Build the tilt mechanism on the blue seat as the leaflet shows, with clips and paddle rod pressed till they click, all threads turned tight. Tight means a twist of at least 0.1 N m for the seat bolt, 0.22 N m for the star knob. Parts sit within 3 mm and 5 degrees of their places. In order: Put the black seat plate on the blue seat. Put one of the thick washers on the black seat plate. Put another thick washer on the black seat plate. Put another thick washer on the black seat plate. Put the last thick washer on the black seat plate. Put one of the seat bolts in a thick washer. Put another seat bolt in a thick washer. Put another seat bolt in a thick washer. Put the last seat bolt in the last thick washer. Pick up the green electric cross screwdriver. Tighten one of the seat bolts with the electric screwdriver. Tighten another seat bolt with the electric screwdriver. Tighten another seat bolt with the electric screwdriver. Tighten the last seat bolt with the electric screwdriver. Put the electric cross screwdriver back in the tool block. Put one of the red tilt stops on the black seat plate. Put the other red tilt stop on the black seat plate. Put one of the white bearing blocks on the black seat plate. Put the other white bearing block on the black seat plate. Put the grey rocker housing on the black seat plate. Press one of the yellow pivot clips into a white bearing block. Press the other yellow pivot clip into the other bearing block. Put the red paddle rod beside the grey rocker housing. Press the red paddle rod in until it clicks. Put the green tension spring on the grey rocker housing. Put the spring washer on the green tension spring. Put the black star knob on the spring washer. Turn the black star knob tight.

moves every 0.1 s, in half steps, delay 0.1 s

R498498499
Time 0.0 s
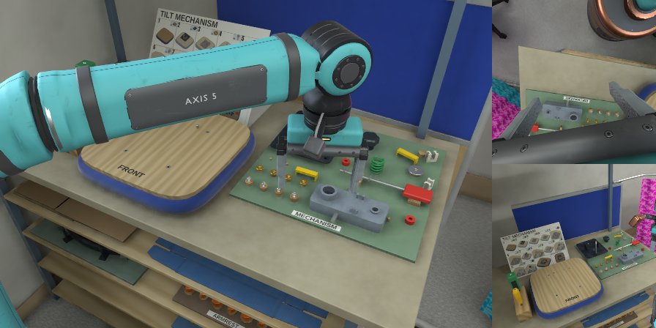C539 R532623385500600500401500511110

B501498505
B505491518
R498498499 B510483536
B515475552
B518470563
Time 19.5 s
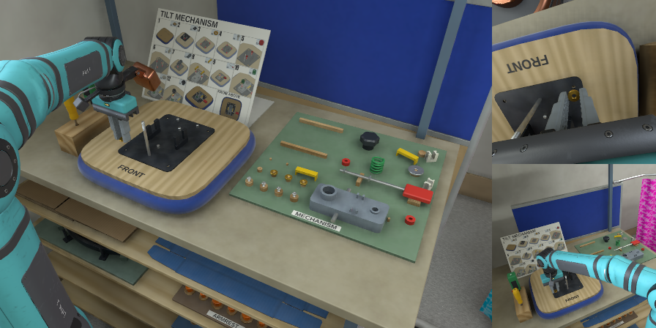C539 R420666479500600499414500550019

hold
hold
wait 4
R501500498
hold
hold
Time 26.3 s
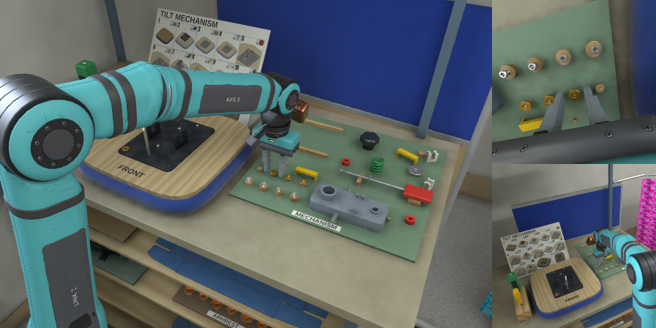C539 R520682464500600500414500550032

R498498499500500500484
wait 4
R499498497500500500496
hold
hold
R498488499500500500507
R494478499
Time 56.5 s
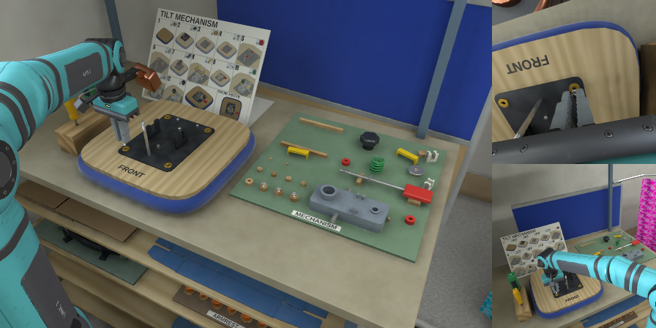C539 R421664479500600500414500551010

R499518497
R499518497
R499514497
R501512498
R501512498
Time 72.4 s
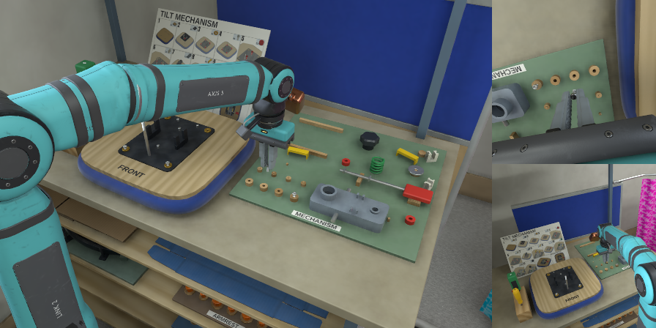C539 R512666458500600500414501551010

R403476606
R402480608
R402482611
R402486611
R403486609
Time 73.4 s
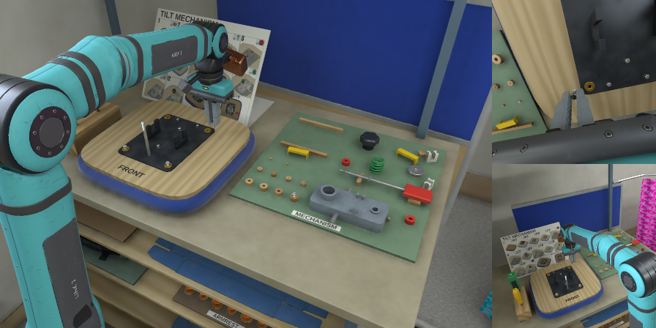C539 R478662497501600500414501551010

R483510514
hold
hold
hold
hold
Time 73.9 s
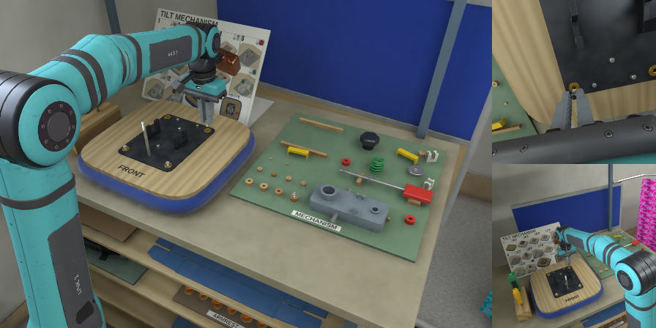C539 R475664500500600500414500551010

R499500497
R501506498
R501512498
R499516497
R499518497
R497516496
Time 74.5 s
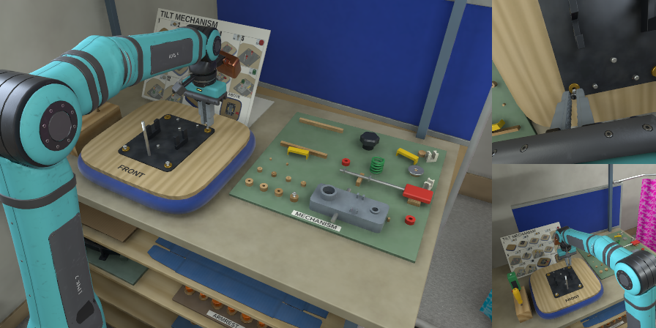C539 R475666500500600500414500551010

R499514497
R499512497
R498510499
R498510499
hold
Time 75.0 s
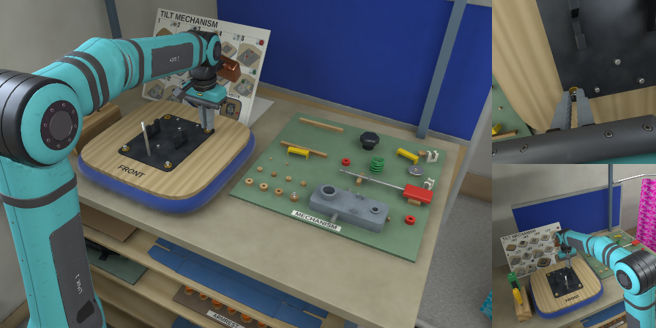C539 R475669500500600500414500551010

hold
hold
R501500498500500500508
hold
hold
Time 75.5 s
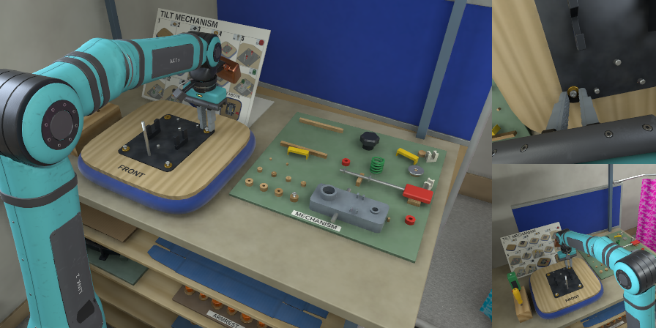C539 R475670500500600500414500551018

hold
hold
R499488497
R500478496
R507460488
R517450477
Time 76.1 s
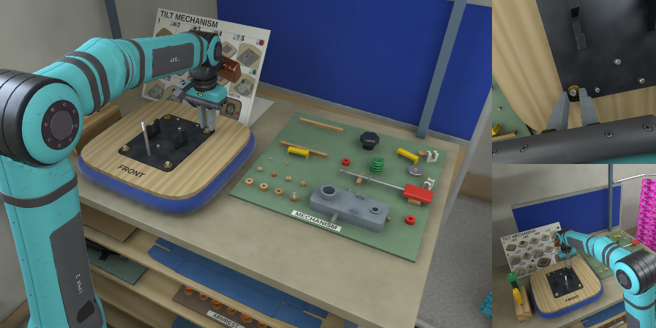C539 R475668500500600500414500551018

R537450459
R555460437
R577480415
R593498398501500498508
R602510390
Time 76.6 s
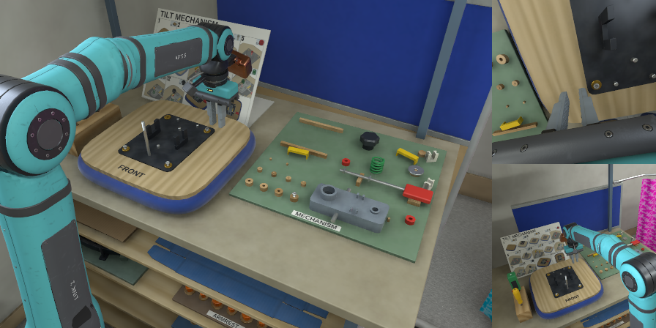C539 R486662488499600500414499551018

R605518384
R606518383
R609520382
R609520382498500499500
R609520382
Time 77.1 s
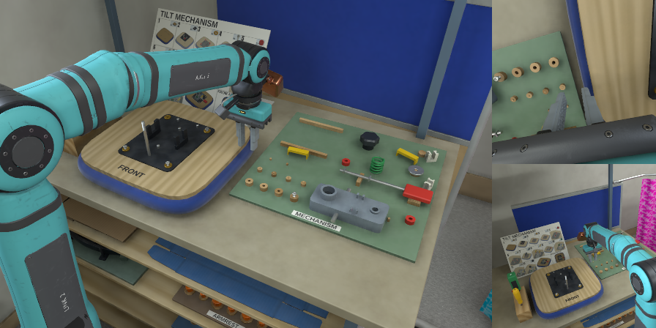C539 R507665466500600501414499551026

R608520384
R604522386
R593524398
R578528413
R555526437
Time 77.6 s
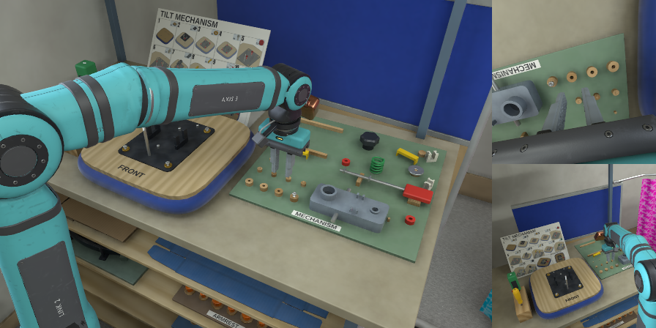C539 R526670446499600500414499551026

R536522460
R519514478
hold
hold
hold
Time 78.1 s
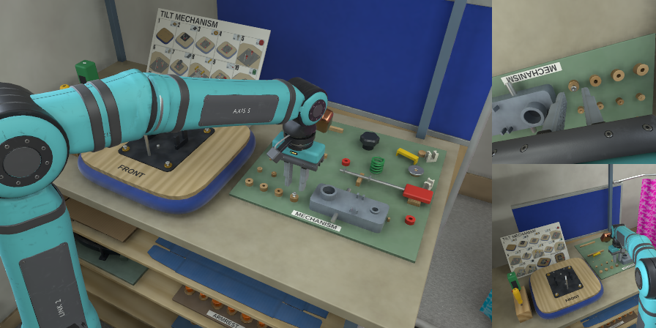C539 R531674441500600500414500551026

hold
R498506499
R498514499
R499526497
R499530497
R499528497
R499520497
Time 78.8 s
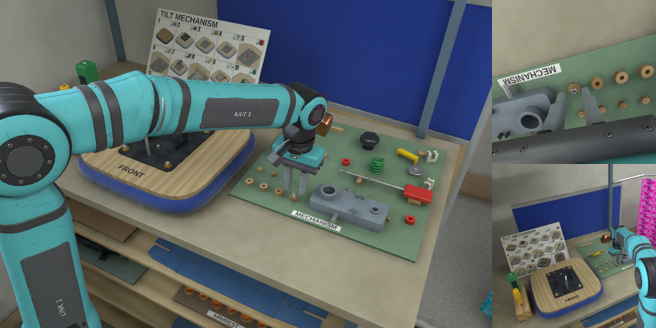C539 R531678441500600500414500551026

R496512498
hold
hold
R499498497
R499498497500500500483
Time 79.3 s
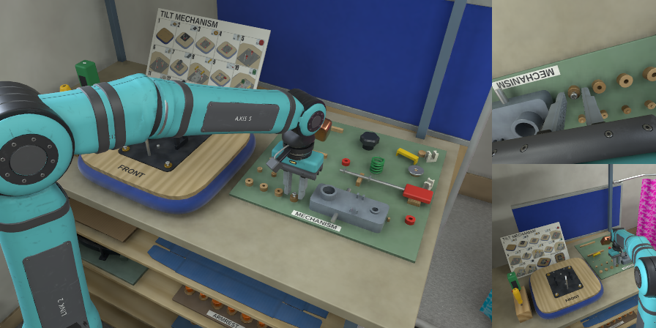C539 R531680441500600500414500551026

hold
hold
R498498499500500500497
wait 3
R499490497
R498478499
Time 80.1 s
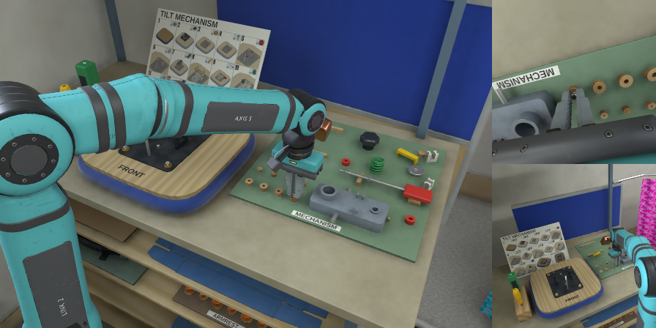C539 R531680441500600499414500551010

R493458505
R482442513
R462434532
R440432551
R415442572
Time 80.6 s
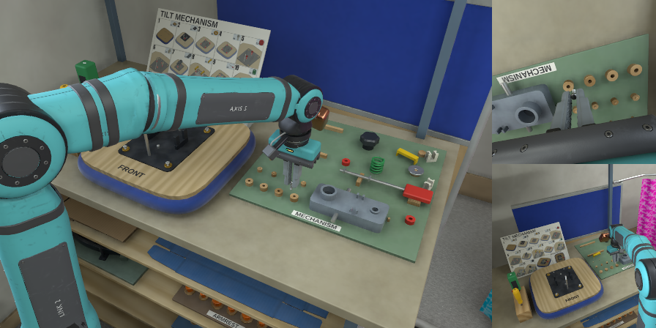C539 R528672444500600500414500551010

R400452586
R388462596
R383468600
R379470603
R379470603
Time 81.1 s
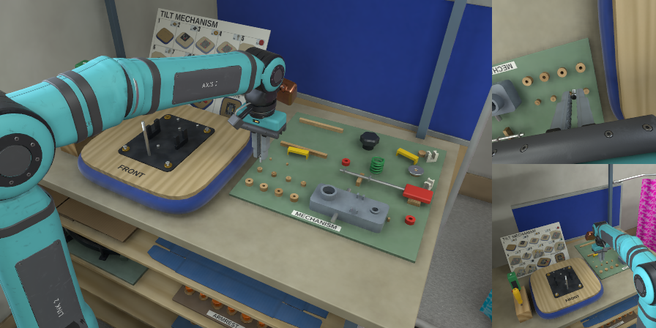C539 R509664461500600499414501551010

R379468603
R379470603
R379470603
R380474605
R380480605
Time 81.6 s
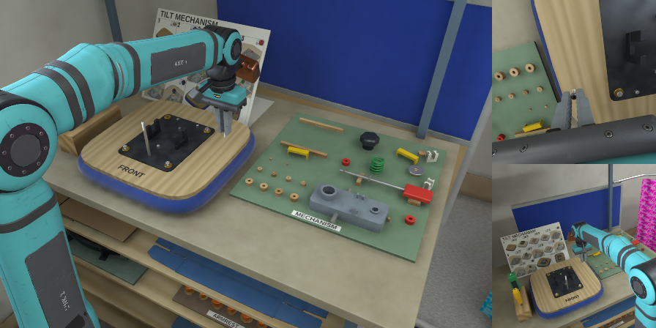C539 R486658481501600499414501551010

R380488605
R378498604
R378506604
R378514604
R383520600
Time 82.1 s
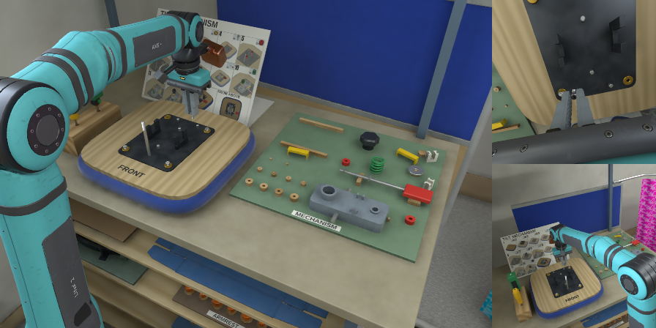C539 R460657503501600499414501551010

R396524589
R414528573
R440526551
R461524533
R480514516
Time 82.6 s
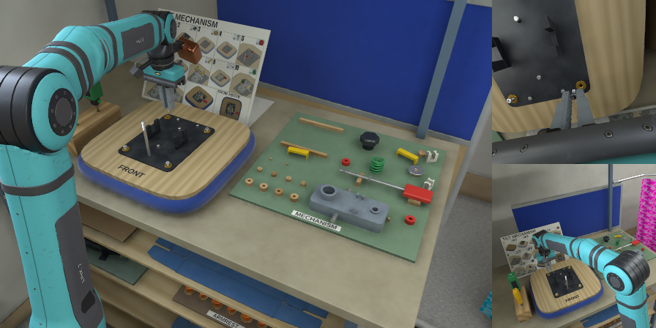C539 R445662517500600499414501551010

R490508506
hold
hold
hold
R499500497
R499504497
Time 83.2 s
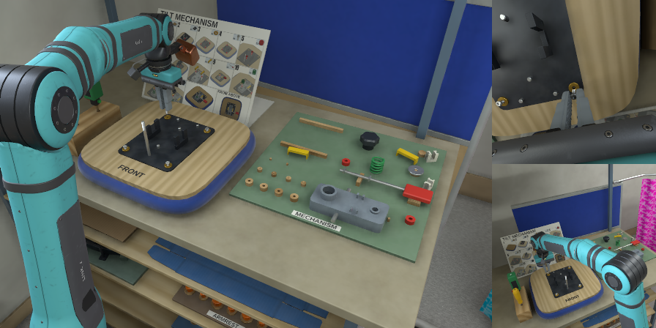C539 R444664518500600500414500551010

R499510497
R499516497
R499518497
R499516497
R498514499
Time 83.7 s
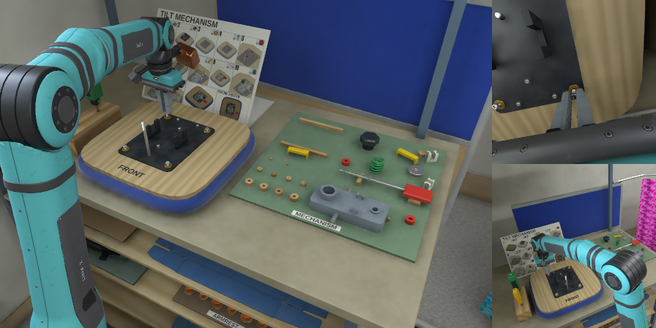C539 R444667518500600500414500551010

R498512499
R498512499
R499510497
hold
R499502497500500500507
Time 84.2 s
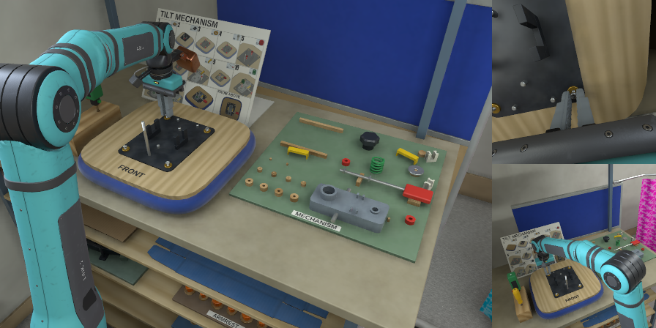C539 R444670518500600500414500551010

hold
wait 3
R499498497500500500510
R499498497500500500508
hold
hold
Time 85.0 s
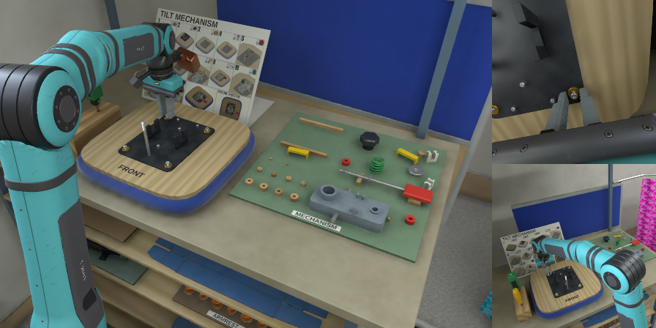C539 R444670518500600500414500551018

R499492497
R499484497
R494466499501504498500
R484444500501512498500
R467422502500526500500
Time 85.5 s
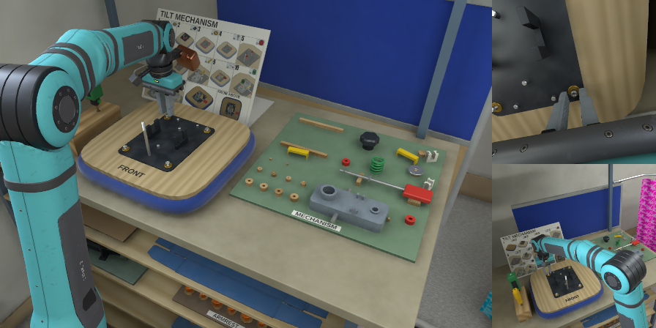C539 R443666518500600500415500552018

R444404506500544500500
R423396508500562500500
R405392511500578500500
R393394512500588500540
R388394513500592500500
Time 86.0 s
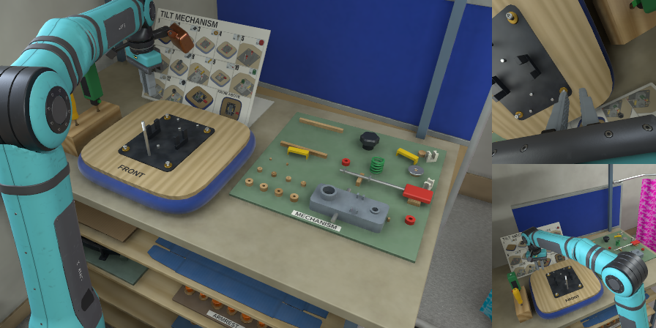C539 R431649520500600500437500578018

R383396513500594500500
R383398513500596500500
R380408514500600500500
R379422513499602502500
R383446513499598502500
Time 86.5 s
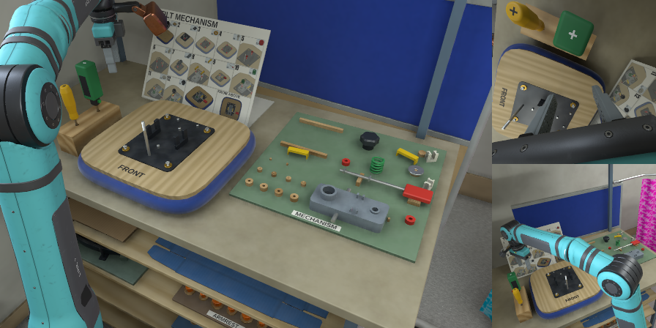C539 R407629523501600500503500600058

R394470510499588502500
R417492509500568500500
R444508506500546500500
R469512503499526502500
hold
